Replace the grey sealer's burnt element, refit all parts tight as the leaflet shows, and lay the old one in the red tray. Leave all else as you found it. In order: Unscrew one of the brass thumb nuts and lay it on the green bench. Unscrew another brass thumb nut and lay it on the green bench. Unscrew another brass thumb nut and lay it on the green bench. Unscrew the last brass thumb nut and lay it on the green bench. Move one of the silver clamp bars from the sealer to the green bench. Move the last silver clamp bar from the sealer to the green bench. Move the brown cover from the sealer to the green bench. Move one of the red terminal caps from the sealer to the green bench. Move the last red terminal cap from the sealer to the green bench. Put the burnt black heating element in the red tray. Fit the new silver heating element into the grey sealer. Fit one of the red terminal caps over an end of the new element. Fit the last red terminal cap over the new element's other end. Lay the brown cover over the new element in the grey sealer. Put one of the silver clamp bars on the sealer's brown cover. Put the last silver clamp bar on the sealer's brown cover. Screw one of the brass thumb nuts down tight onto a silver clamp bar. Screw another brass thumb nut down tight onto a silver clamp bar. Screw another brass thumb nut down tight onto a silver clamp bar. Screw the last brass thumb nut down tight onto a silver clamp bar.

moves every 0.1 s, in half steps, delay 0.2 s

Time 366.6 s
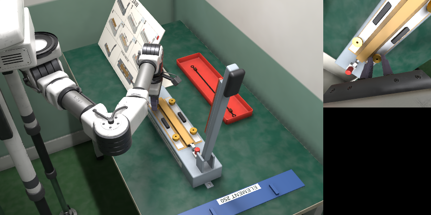C543 R488744509500600500475500403024e463686423

R501500498501620502500
R501500496501620502500
R499500496500620500500
R499500496498620501500e502500499
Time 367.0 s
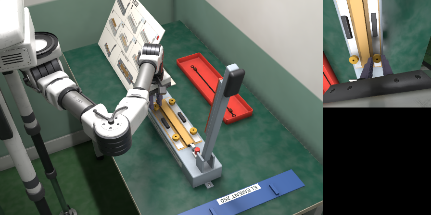C543 R488744509500600501411500454024e463686423

R499500496498620501500
R499500496499618502500
R498500494499618502500
R496500495499620502500e502500499
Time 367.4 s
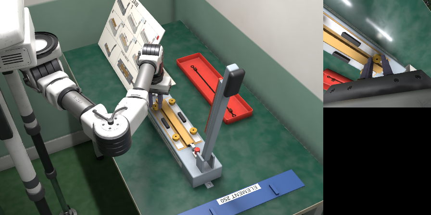C543 R488744509501600501406500535024e463686422

R497500497499620504500
R497500497501620504500
R497500497501620504500e498504499
R495500497501620502500
